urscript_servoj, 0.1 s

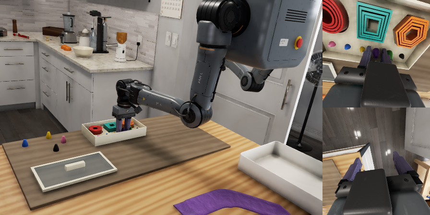R joints 22 3 20 89 -22 -99 1, 567 -378 184, 20 -5 -98, 0 -100 5, 94. L joints -2 0 14 97 -4 -95 -10, 412 332 45, 0 0 -100, -1 -100 0, 32. Torso joints 621. Base. Camera -602 975 608, 72 -61 -34, -61 -78 11
servoj([0.3847, 0.0492, 0.3463, 1.5479, -0.3815, -1.7317, 0.0217]) # right
rq_move(0) # right
servoj([-0.0338, -0.0086, 0.2363, 1.6909, -0.0631, -1.6572, -0.1821]) # left
rq_move(169) # left
set_torso([0.621])
set_base([0.000, 0.000, 0.0000])

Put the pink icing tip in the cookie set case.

servoj([-0.0338, -0.0087, 0.2362, 1.6963, -0.0631, -1.6625, -0.1821]) # left
